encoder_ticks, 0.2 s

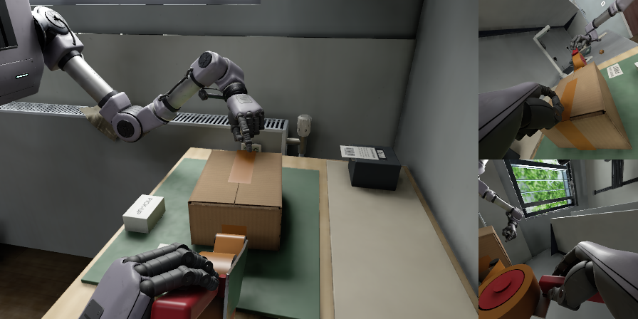R joints 55 36 31 123 -91 -113, 663 -388 899, 66 66 -36, -7 53 85, 16, tips 15 29 125, 22 60 125, 5 60 125, -12 61 121, -31 60 109. L joints 37 -1 94 44 -91 -40, 629 110 850, 18 -29 -94, -50 80 -34, 0, tips 33 -78 95, 26 -110 121, 5 -40 64, -11 -37 59, -27 -36 55. Torso joints 286. Base. Camera 762 -637 1182, -17 88 -44, 98 19 0
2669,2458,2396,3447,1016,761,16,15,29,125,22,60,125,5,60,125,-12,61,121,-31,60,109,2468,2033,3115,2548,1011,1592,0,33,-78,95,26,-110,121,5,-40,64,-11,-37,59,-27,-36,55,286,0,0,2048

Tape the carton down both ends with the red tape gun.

2682,2457,2374,3443,1008,755,0,21,68,107,20,39,116,5,46,118,-13,57,120,-31,59,108,2470,2032,3113,2547,1012,1591,0,33,-78,95,27,-110,121,5,-39,64,-11,-37,59,-27,-36,55,286,0,0,2048
